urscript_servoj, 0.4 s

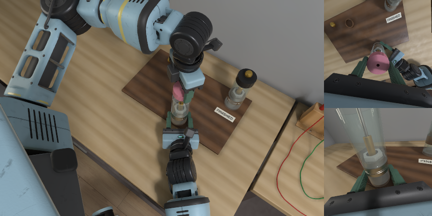R joints 80 -6 -79 78 -150 22 22, 486 296 37, 33 91 -27, 94 -34 0, 57. L joints -34 126 75 103 108 -95 -132, 486 299 202, 0 0 -100, 1 -100 0, 57. Torso joints 403. Base. Camera 310 -16 774, 16 43 -89, 94 -33 1
servoj([1.4043, -0.1020, -1.3709, 1.3612, -2.6262, 0.3884, 0.3862]) # right
rq_move(122) # right
servoj([-0.5857, 2.1981, 1.3047, 1.7973, 1.8930, -1.6560, -2.3042]) # left
rq_move(124) # left
set_torso([0.403])
set_base([0.000, 0.000, 0.0000])

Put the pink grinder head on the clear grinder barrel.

servoj([1.4030, -0.1015, -1.3700, 1.3614, -2.6263, 0.3860, 0.3868]) # right
rq_move(148) # right
servoj([-0.5991, 2.1928, 1.2936, 1.8094, 1.8797, -1.6351, -2.3019]) # left
rq_move(156) # left
